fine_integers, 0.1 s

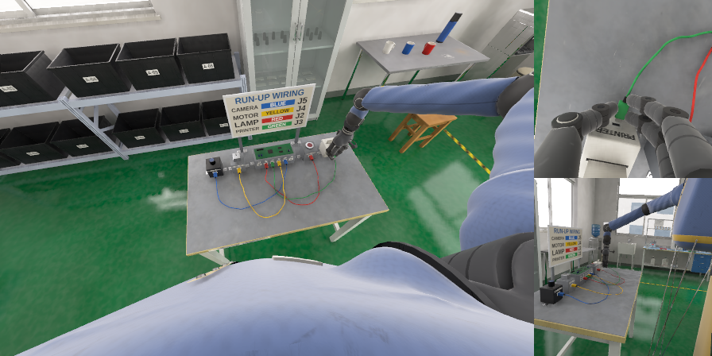R 760 -467 60, -1 5 -100, -36 93 5, 11, tips 0 -19 176, 15 15 178, -15 14 178. Camera 126 -15 879, 53 -4 -85, -9 -100 0
76014,-46694,6002,5695,-30877,-835,1120,0,-1916,17618,1517,1491,17825,-1517,1418,17801

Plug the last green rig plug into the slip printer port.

76378,-46590,6073,5416,-30960,-618,0,0,-1176,17347,1517,810,17613,-1517,881,17606
